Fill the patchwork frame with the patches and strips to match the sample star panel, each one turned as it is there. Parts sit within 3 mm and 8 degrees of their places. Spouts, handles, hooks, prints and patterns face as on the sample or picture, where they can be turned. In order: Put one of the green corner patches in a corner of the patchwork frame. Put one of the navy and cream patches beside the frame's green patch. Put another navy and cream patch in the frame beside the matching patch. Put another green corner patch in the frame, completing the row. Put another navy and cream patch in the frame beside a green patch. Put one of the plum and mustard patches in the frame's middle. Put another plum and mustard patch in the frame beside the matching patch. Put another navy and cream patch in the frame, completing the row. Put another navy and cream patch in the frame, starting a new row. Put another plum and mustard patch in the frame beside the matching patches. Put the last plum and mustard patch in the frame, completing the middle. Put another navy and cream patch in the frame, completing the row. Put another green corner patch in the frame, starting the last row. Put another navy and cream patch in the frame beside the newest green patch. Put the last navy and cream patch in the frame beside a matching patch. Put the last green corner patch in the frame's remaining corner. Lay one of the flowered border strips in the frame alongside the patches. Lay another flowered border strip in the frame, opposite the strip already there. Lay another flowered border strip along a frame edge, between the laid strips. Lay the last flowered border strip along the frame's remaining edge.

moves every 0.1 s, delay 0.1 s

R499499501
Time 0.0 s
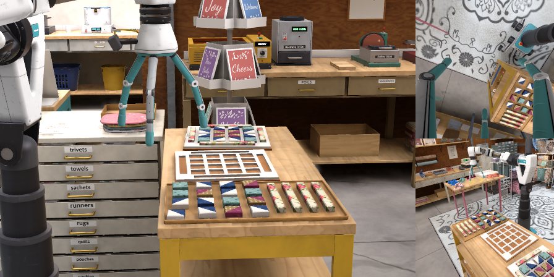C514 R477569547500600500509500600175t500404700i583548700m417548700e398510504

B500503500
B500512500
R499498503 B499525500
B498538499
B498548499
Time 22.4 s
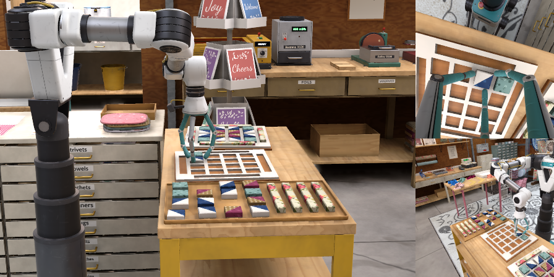C514 R491641741500600500520500598054t500466699i529517699m472516699e477531658

R500485501m499501500
R499479500
R498477496t500497500i502502500m497502500e499484494
R497479485i503502500e497483484
R496483472m497501500
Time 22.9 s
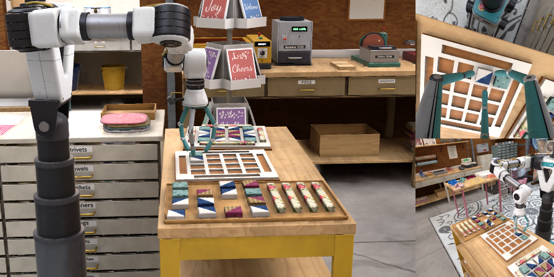C514 R491633739500600500520500598059t500464699i531518699m469518699e477526655

R494488456500501500500t500499500
R493493444m499500500
R492496436
R492498434500501500500e477491442
R491499434
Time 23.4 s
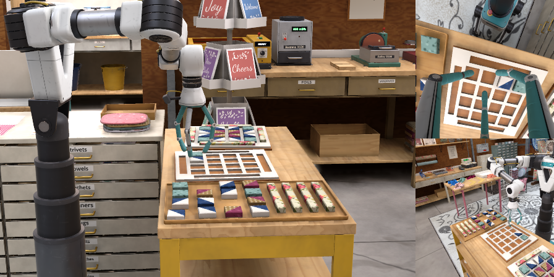C514 R489630715500600501521499598062t500463699i532519699m468518699e470522632

R492499434499501500500
R492500434
R492500434499501500500
R492499434e458497447
R491499434500501500500e454497449
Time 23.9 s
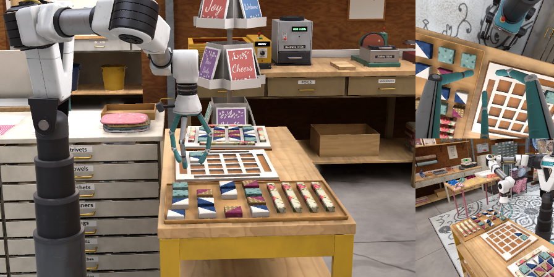C514 R486630686501600500522499597062t500463699i532519699m468518699e456520608

R492499434e453497454
R492498435499501501500e451501456
R492498435499501500500e446514457
R492500435
R492500433499502500500
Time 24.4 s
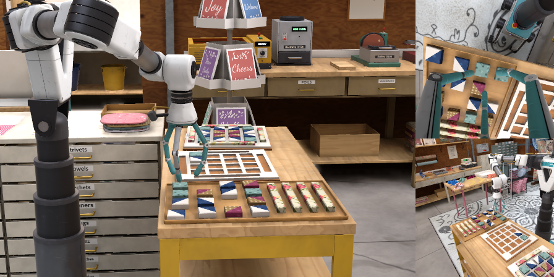C514 R483630657500600501524499597062t500463699i532519699m468518699e433522587

R492500434
R492502436
R493505439
R494508449499501500500
R495509462
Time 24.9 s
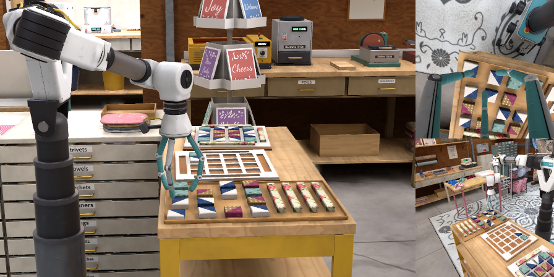C514 R481632629500600501525499597062t500463699i532519699m468518699e412526577

R497510479
R498510491
R499508499
R499505501
hold
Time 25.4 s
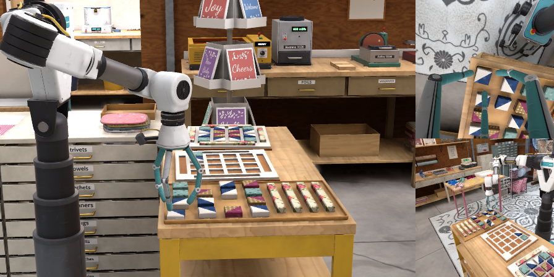C514 R480636623500600500526500597062t500463699i532519699m468518699e409528576

hold
hold
R499504501
R499509501
R498513501
R499512501
